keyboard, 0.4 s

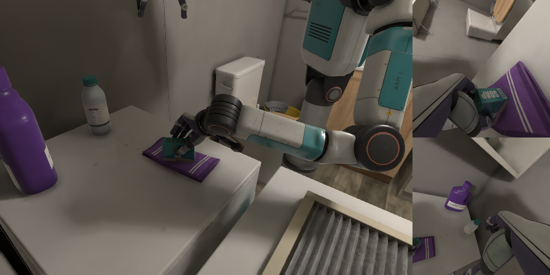R -115 85 732, 0 100 0, -99 0 -15, 93, tips 15 -10 122, 21 103 119, 4 105 123, -13 105 119, -28 101 98. L -56 409 578, -62 79 3, -5 0 -100, 31, tips 15 -21 122, 21 -67 123, 4 -67 122, -12 -67 120, -28 -63 108. Camera 1309, 2 55 84, 100 -4 0

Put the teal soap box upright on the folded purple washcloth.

L> r1 z2 thumb -1 13 3 index 1 -9 2 middle 0 -4 1 ring 0 -3 1
